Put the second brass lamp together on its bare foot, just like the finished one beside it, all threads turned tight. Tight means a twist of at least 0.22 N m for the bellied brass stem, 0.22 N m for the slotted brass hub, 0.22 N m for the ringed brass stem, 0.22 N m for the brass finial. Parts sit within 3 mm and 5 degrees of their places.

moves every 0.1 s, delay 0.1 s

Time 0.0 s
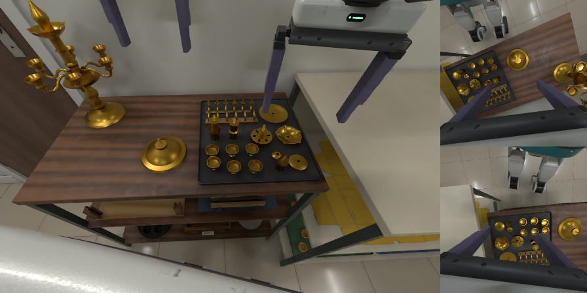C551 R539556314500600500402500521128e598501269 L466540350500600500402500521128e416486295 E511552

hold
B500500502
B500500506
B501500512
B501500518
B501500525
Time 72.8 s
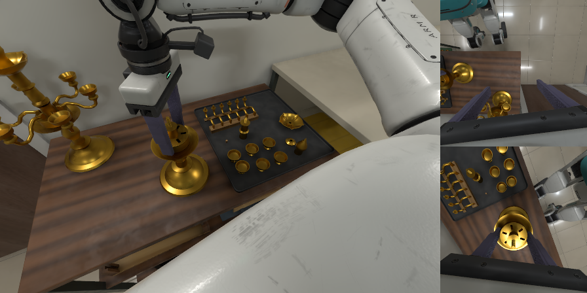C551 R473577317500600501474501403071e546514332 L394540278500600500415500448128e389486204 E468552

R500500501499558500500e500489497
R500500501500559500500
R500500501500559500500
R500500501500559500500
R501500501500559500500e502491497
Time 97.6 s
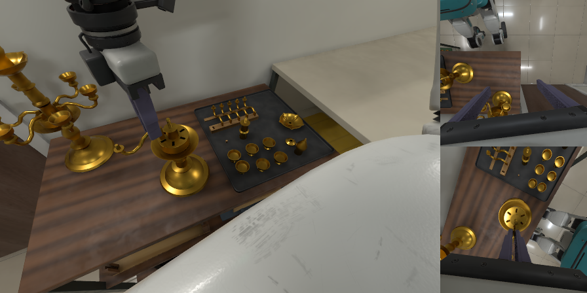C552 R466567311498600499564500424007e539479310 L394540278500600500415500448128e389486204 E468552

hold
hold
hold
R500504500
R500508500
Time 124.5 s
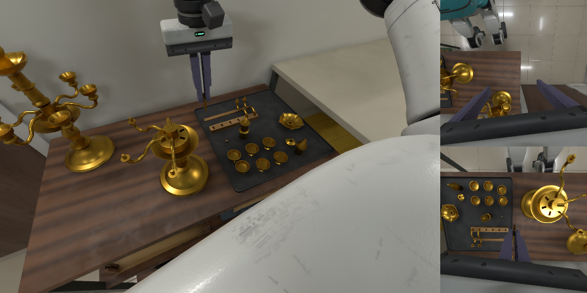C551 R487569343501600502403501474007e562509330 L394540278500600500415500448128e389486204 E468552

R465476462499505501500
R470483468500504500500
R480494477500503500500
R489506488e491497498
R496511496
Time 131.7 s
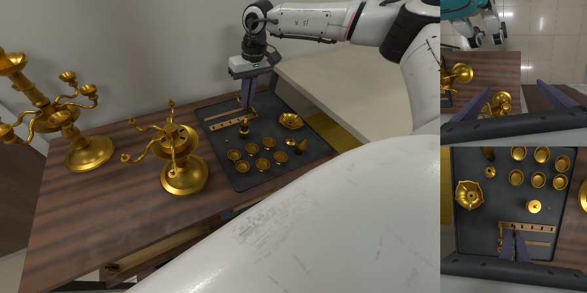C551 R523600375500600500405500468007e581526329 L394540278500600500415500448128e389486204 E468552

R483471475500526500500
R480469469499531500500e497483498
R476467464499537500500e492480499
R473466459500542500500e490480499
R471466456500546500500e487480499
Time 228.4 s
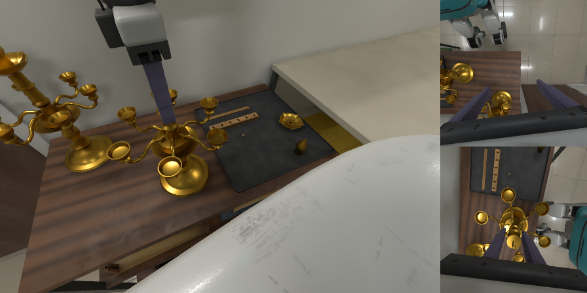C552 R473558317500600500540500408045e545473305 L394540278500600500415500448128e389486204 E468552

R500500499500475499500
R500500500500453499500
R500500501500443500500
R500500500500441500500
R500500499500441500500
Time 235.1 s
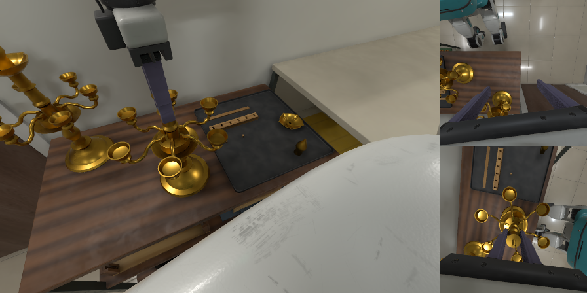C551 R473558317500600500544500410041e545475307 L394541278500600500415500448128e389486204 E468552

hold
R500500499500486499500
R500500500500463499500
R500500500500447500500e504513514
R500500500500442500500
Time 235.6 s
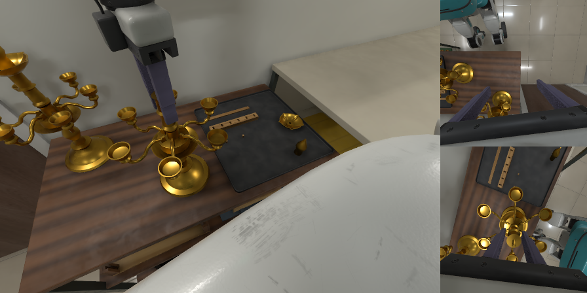C551 R473558317501600500566500425045e546477309 L394541278500600500415500448128e389486204 E468552

R500500499500441500500
R500500500500441500500
R501501500500441500500
R500500500500441500500e501514511
R500500500500441500500
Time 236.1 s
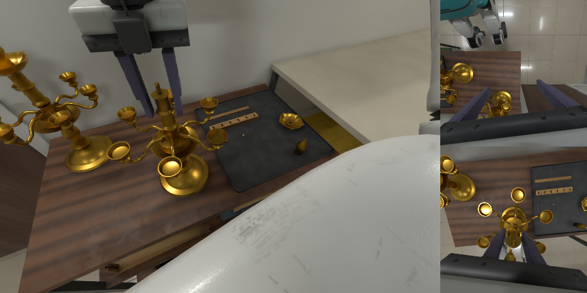C552 R473558317500600500599500515045e548486318 L394540278500600500415500448128e389486204 E468552

R500500500500442500500
R500501500500442500500
R500500500500441500500e499512508
R500500500500441500500
R500500500500441500500
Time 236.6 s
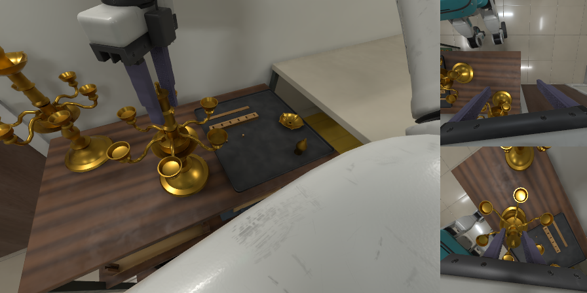C552 R473558317500600500519500598045e548493323 L394540278500600500415500448128e389486204 E468552

R500501500500441500500
R500500500500441500500e497511506
R500500500500441499500
R500500500500441499500
R500501500500441500500e497511504
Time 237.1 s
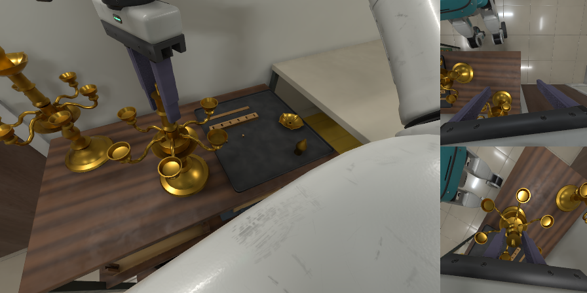C552 R473558317500600500427500568045e547501327 L394540278500600500415500448128e389486204 E468552

R500500500500442500500
R500500500500442500500
R500500499500441500500e496510504
R500500500500441500500
R500500500500441500500
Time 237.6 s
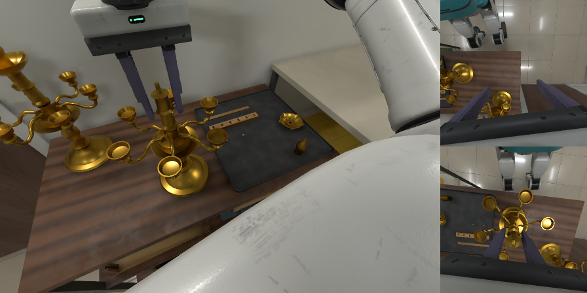C552 R473558317500600500411500454045e545507330 L394540278500600500415500448128e389486204 E468552

R500501500500441499500e496508502
R500501500500441500500
R500500500500455500500
R500500500501478500500
hold
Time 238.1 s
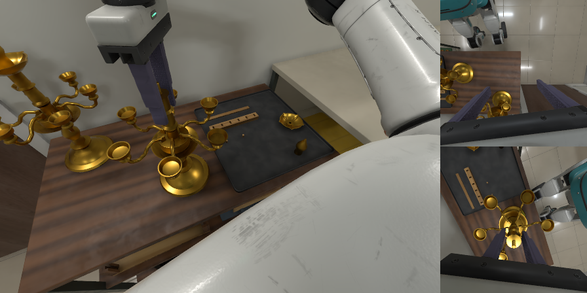C551 R473558317500600499495499400045e543512331 L394540278500600500415500448128e389486204 E468552

hold
hold
R500500500500501500460
R500500500500500500460
R500500500500500500460
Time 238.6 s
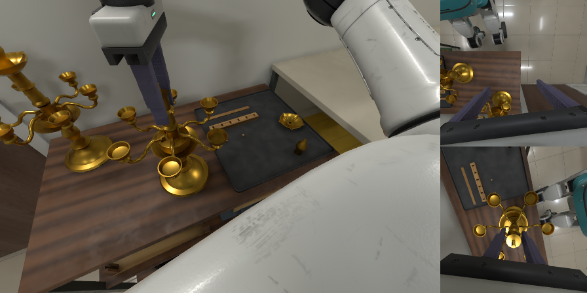C551 R473558317500600500500500400045e543512331 L394540278500600500415500448128e389486204 E468552

R500500500500500500464
hold
hold
R500500500500514500500
R500500500500537500500
R500500500500553500500e507482495
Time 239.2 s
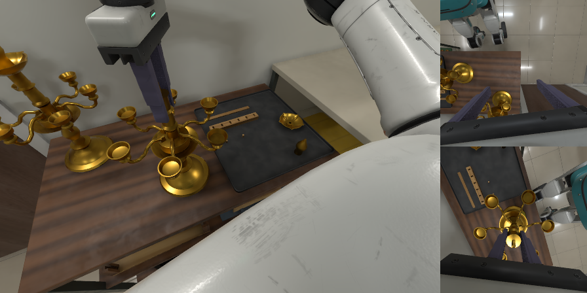C551 R473558317500600500484500401033e543512331 L394540278500600500415500448128e389486204 E468552

R500500500500558500500e508477493
R500500500500559500500
R500500500500559500500e504487495
R500500500500559500500
R500500500500559500500
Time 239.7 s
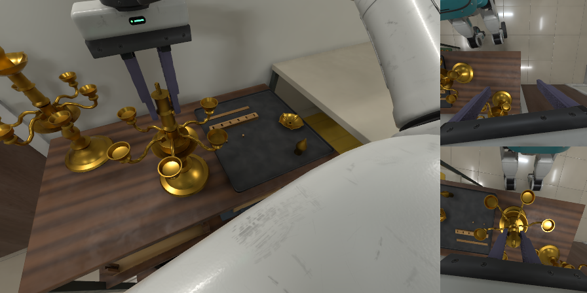C552 R473558317500600500405500470033e546503328 L394540278500600500415500448128e389486204 E468552

R500500500500559500500e503487494
R500500500500559500500
R500500500500559500500
R499500500500559500500e502486492
R499500500500559500500
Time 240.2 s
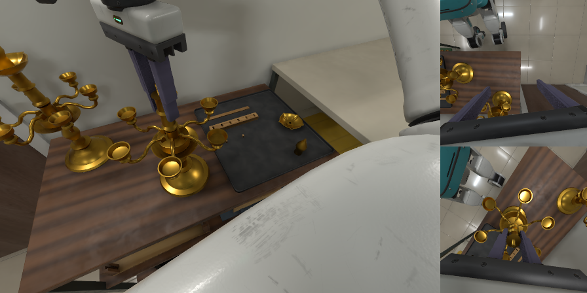C551 R473558317500600500431500573033e547497325 L394540278500600500415500448128e389486204 E468552

R499500500500559500500
R499500500500559500500
R499500500500559500500
R499500501500559500500
R499500501501558500500
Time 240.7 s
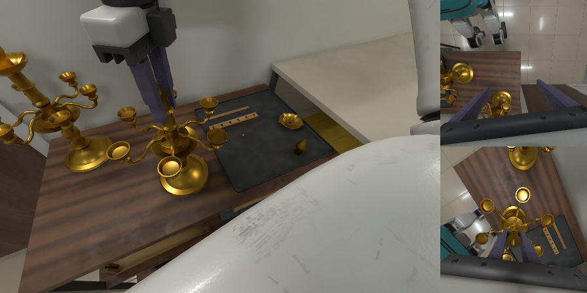C551 R473558317500600500536500593033e548490321 L394540278500600500415500448128e389486204 E468552

R499500501501559500500
R499500501501559500500
R499500501501559500500e498482485
R499500501501559500500
R500500501501559500500
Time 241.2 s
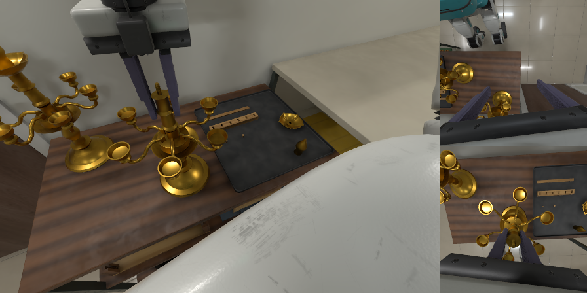C551 R473558317500600500600500509033e547482315 L394540278500600500415500448128e389486204 E468552

R500500501500559500500e495484482
R500500501500559500500
R500500501500558500500
R500500501500545499512e495491488
R500500501500522499500
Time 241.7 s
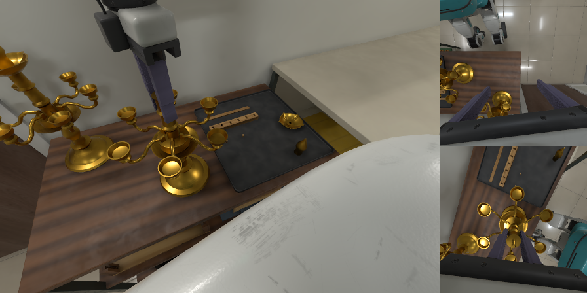C551 R473558317499600500554500416033e545474306 L394540278500600500415500448128e389486204 E468552

hold
hold
hold
hold
R500500500500487500500
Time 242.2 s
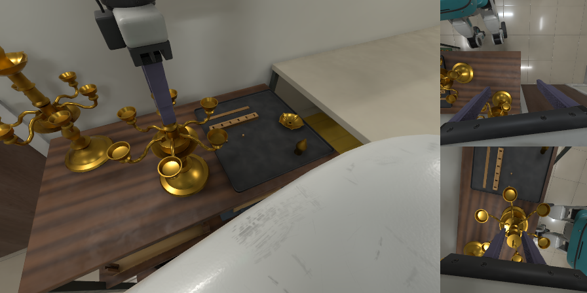C551 R473558317500600500544500410045e544473304 L394540278500600500415500448128e389486204 E468552

R500500500500466500500
R501500500500451500500
R500500500500446500500
R500500500500446500500
R500500500500446500500
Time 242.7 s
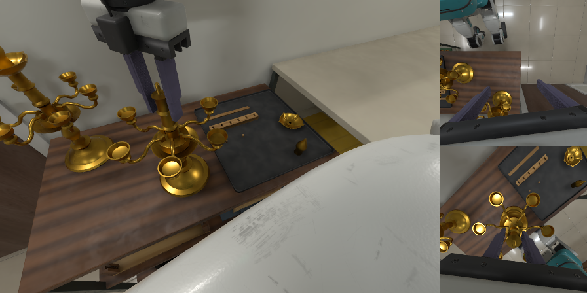C551 R473558317500600500594500465045e546478311 L394540278500600500415500448128e389486204 E468552

R500500500500446500500e503513512
R500501500500446500500
R500500500500446500500
R501500500500446500500
R500500500500447500500e501512509
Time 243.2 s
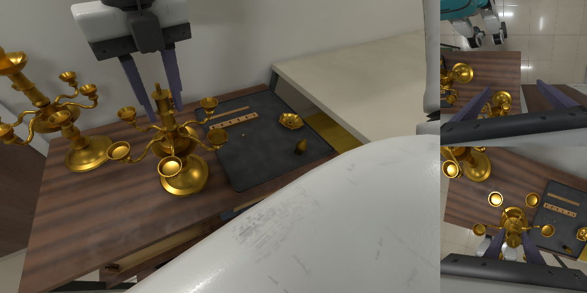C551 R473558317500600500584500554045e548486318 L394540278500600500415500448128e389486204 E468552

R500501500500447500500
R500500500500458500500
R500500500500480500500
hold
hold
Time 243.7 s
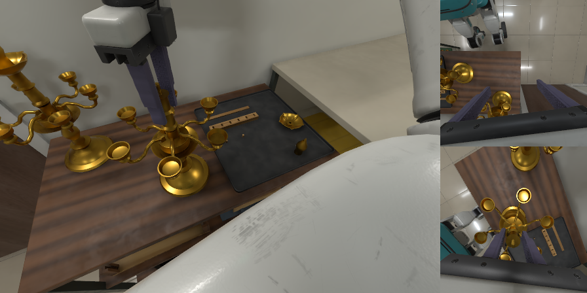C552 R473558317500600500521500598045e548492322 L394540278500600500415500448128e389486204 E468552

R500500500500500500460
R500500500500500500460
R500500500500500500460
R500500500500500500460
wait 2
R500500500500504500500
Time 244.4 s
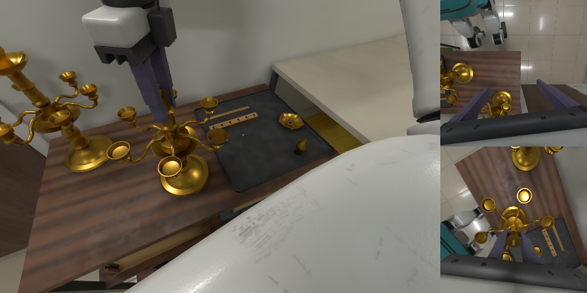C551 R473558317500600500521500598032e548492322 L394540278500600500415500448128e389486204 E468552

R500500500500522500500
R500500501500541500500e501488492
R500501501500549500500
R500501501500551500500
R500501501500551500500
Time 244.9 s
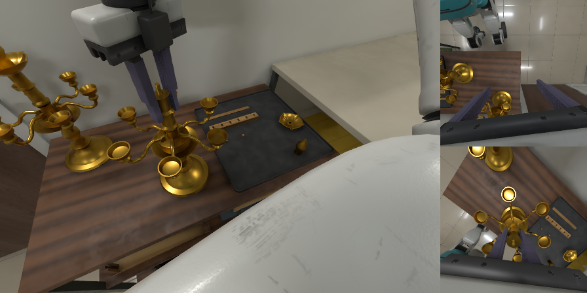C551 R473558317500600500566500575032e548488320 L394540278500600500415500448128e389486204 E468552

R500501501500551500500e500485488
R500501501500551500500
R500501501500551500500
R500501501500552500500
R500501501500548500500
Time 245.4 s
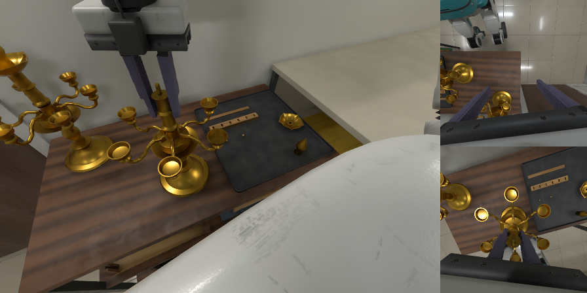C551 R473558317500600500599500488032e547481314 L394540278500600500415500448128e389486204 E468552

R500501500501530500500
R500501500
R500501500500503500500
hold
R500501500500502500514
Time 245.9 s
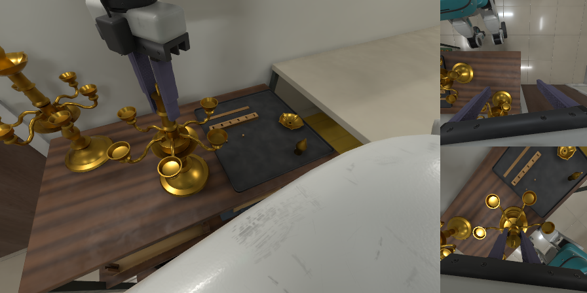C551 R473558317500600500584500446032e547478310 L394540278500600500415500448128e389486204 E468552

hold
hold
hold
hold
hold
hold
